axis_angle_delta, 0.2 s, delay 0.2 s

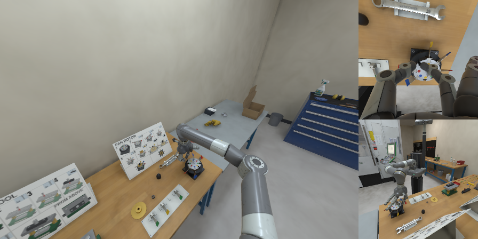R 638 254 143, 10 -6 -99, 87 -49 11, 9, tips 0 -17 176, 30 122 159, 0 15 178, -30 124 157. Base. Camera 28 175 877, 82 17 -54, 20 -98 0

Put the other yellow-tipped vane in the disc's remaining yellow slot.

position: -9.0 2.3 -0.8; rotation: 0.41 0.90 -0.16 2.5; gripper: 0.9; thumb: 0.0 0.0 0.0; index: 0.0 0.3 -0.3; middle: 0.0 0.0 0.0; ring: 0.0 0.1 0.0
base: 0.0 0.0 0.0
